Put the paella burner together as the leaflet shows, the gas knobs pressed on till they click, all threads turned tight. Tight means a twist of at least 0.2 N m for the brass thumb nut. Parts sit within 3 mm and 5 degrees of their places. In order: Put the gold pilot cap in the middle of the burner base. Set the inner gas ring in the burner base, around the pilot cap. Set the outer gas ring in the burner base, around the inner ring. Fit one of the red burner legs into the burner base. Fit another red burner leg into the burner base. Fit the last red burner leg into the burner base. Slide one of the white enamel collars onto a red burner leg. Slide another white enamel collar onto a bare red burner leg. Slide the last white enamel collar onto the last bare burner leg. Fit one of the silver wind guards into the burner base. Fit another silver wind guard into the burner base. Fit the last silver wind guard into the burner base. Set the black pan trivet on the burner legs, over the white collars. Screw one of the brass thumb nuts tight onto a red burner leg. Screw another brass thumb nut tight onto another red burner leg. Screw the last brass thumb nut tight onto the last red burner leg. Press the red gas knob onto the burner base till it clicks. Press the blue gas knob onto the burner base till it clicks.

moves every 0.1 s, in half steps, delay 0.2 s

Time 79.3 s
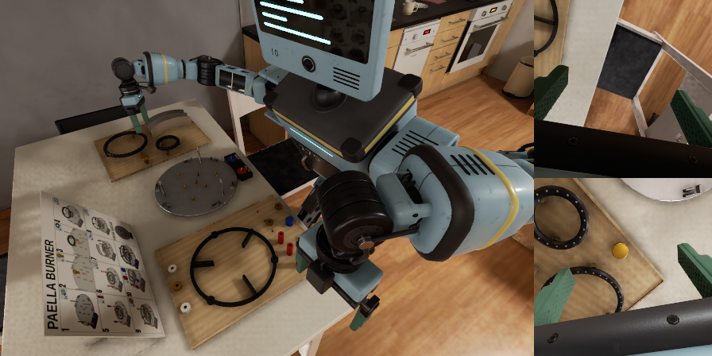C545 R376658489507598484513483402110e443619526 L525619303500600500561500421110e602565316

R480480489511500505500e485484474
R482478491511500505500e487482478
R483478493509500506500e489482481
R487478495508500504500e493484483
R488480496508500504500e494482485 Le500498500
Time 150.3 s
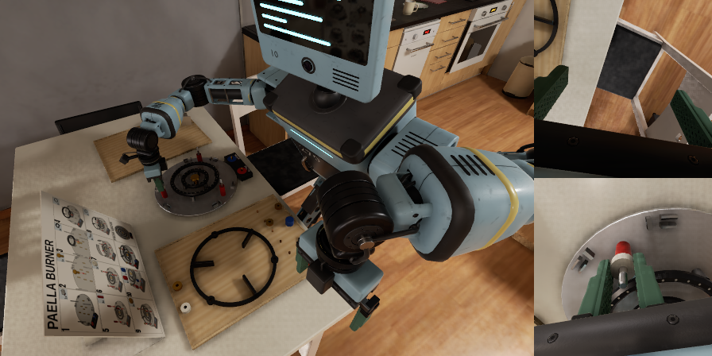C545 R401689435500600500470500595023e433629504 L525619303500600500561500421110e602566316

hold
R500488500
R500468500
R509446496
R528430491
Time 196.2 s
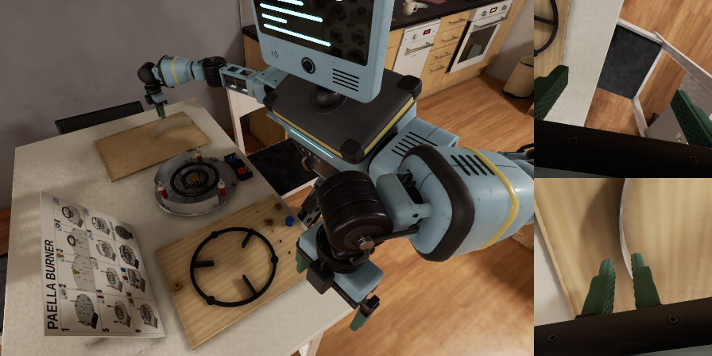C545 R374684549500600501569500427019e448623532 L525619303500600500561500421110e602566316

R502530499
R502536499
R500536500
R500532500
R500522500
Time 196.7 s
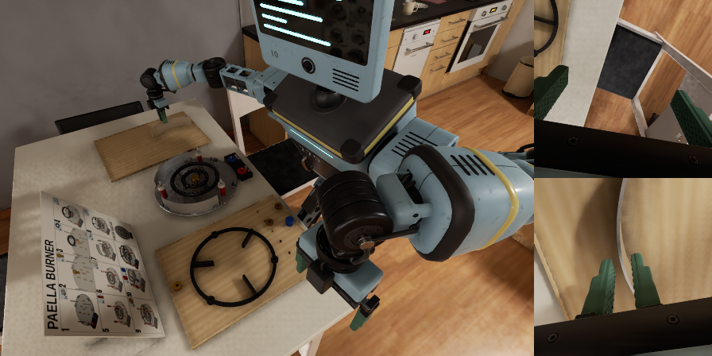C545 R374691549500600501568501427019e449624533 L525619303500600500561500421110e602566316

R500508500
hold
R500500500498500501481
hold
hold
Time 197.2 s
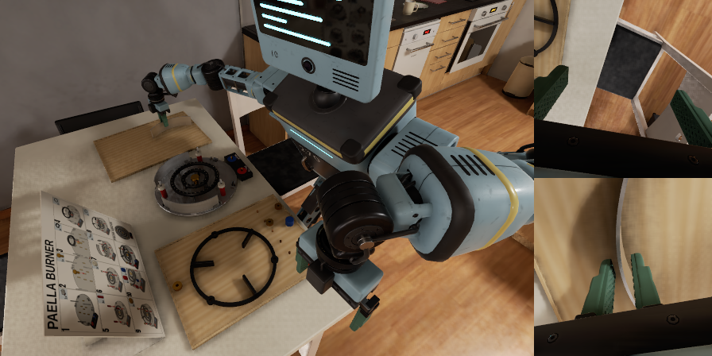C545 R374695549499600501568501427018e448625532 L525619303500600500561500421110e602566316

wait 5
R499500498
hold
hold
hold
R499480498
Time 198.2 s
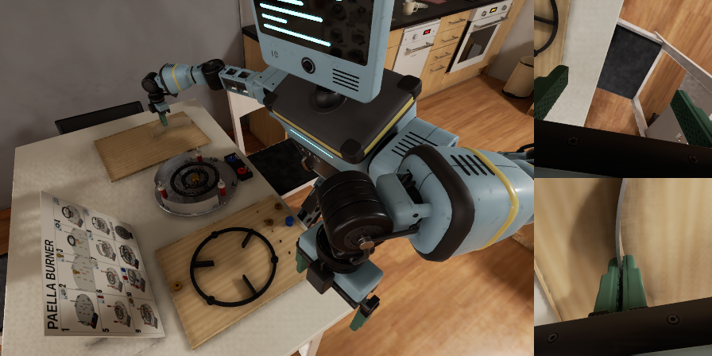C545 R374695549499600500568501427003e448625532 L525619303500600500561500421110e602566316

R497460499
R500454500
R500458500
R500474500
R500492500
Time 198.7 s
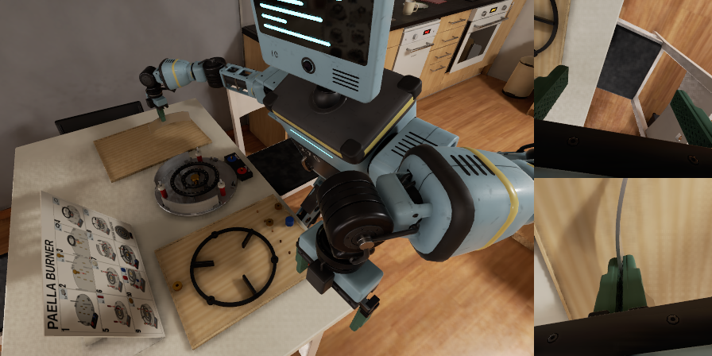C545 R374687549499600500568501427003e449623533 L525619303500600500561500421110e602566316

hold
hold
hold
B497505506
B491513515
B486521524
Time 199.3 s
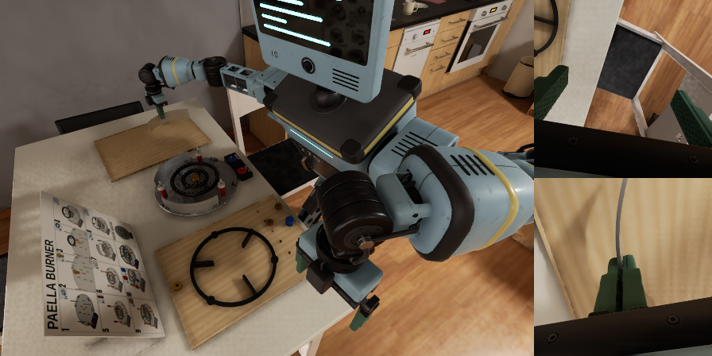C545 R374685549499600500568501427003e449623533 L526618303500600500562500421110e602566316

B483526529
B481527531
B482526530
B486521525
B491513516
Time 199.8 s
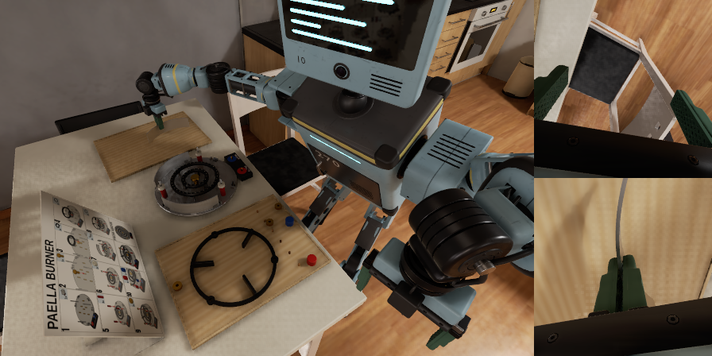C545 R378685524499600500575501434003e454623519 L555619295500600500569501428110e626566316

hold
hold
hold
hold
hold
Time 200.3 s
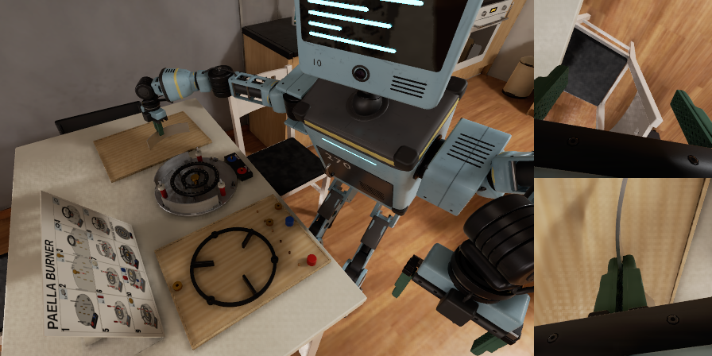C545 R380685516499600500578501437003e458623511 L565618293500600500572500430110e639566317

hold
hold
R502500499500502500500
R516494491500510500500
R533488484500522500500
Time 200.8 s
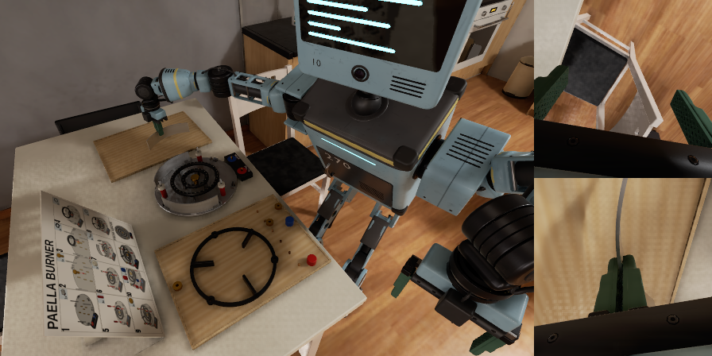C545 R381685515499600500578501437003e457623511 L565619293500600500572500430110e639566317

R554482477500534500500
R569480469499544498500
R580476461499552498500
R587474457499558498500
R591472456498560497500
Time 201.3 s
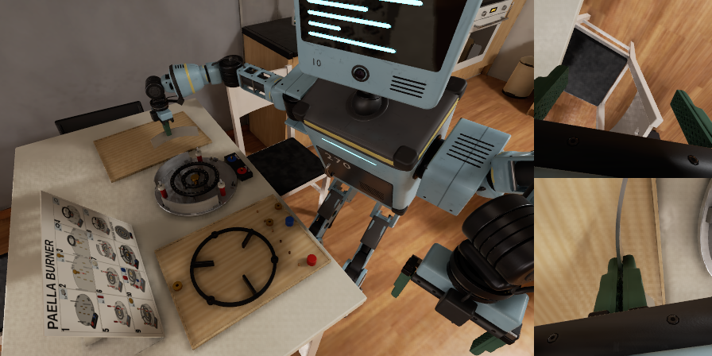C545 R393681509499600501555501417003e467618523 L565618293500600500572500430110e639566317

R591472456498560497500e551482538
R591472456499560498500e551490535
R591472456499560498500
R593472455499560498500
R592472453499560498500
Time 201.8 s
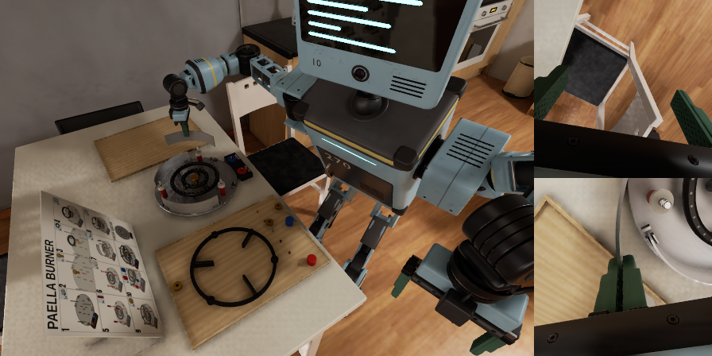C545 R418674496499600501502501400003e482612535 L565618293500600500572500430110e639566317

R590472454499560498500
R591472456499560498500e531490513
R591478456499560498500e528496512
R588484456499560498500e520496508
R570514464499548498500e509496503
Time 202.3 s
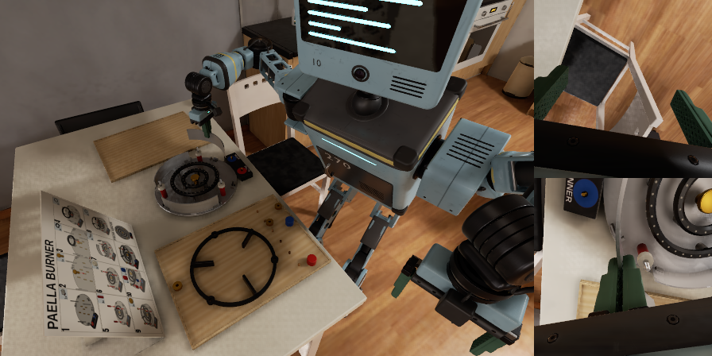C545 R443666483499600501447500415003e493608540 L565619293500600500572500430110e639566317

R541554479499530498500e499498498
R519578489499514498500e489500495
R508584497499504498500e482502491
R503572501e482504491
R500554500e485504493
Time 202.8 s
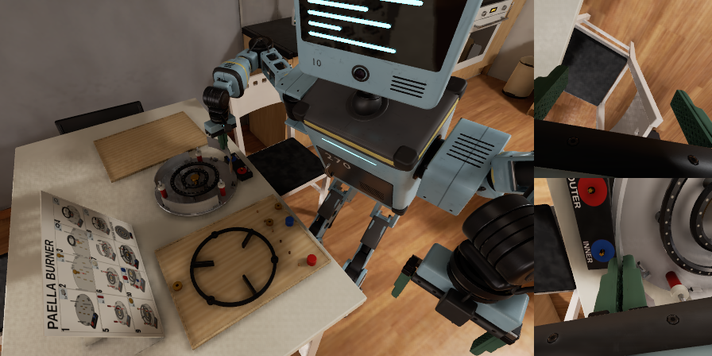C545 R456678476501600501423501436003e495607541 L565618293500600500572500430110e639566317

R500530500e492504496
R500510500
hold
hold
hold
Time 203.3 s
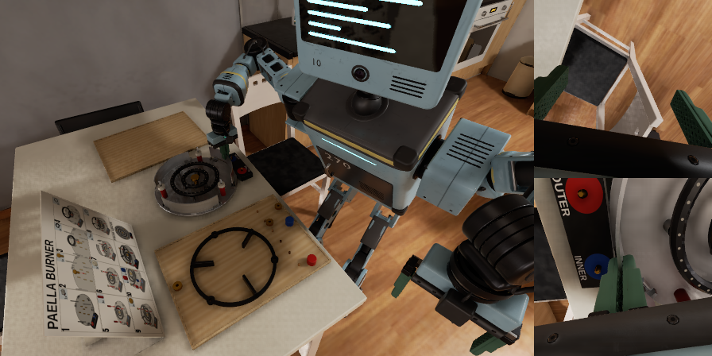C545 R456688477501600501423501436003e492608539 L565618293500600500572500430110e639566317

R500502500
R500508500501502502500
R500510500
R502510499
R502510499
R500512500
R500512500
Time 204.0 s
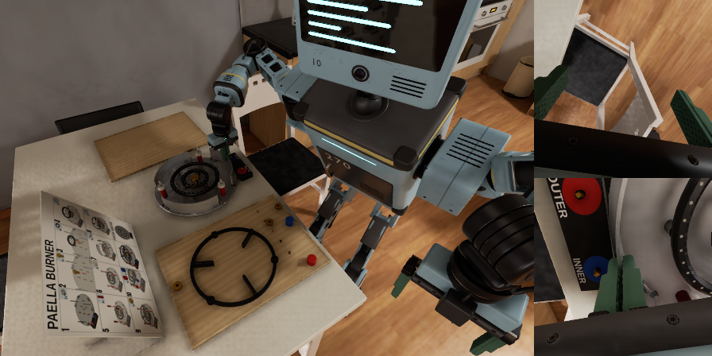C545 R456690477500600501423501436003e491608539 L565619293500600500572500430110e639566317

R500510500
R500510500
R500510500
R500506500
hold
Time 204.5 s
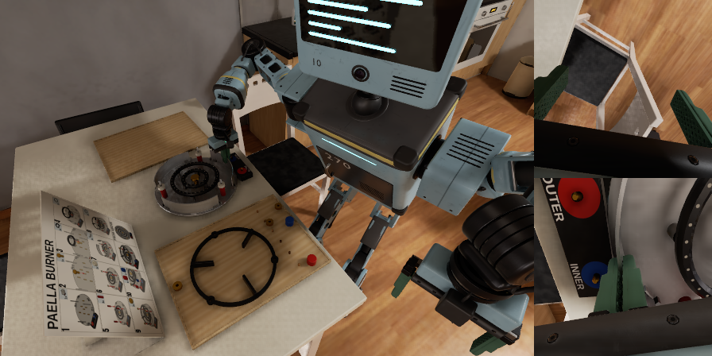C545 R457693476500600501423501436003e489608538 L565619293500600500572500430110e639566317

hold
R498502501500500500510
hold
R500502500
hold
R500494500
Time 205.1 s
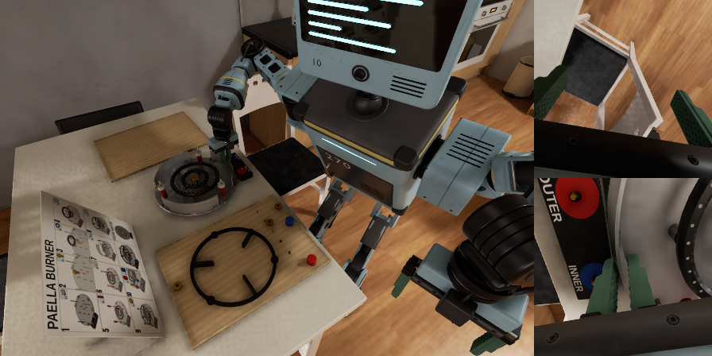C545 R456694477500600501423500436013e489608538 L565619293500600500572500430110e639566317

R500476500
R500456493500500500516
R500440476500498500500e500504500
R500440451500494500540e475518488
R497466419500490500537
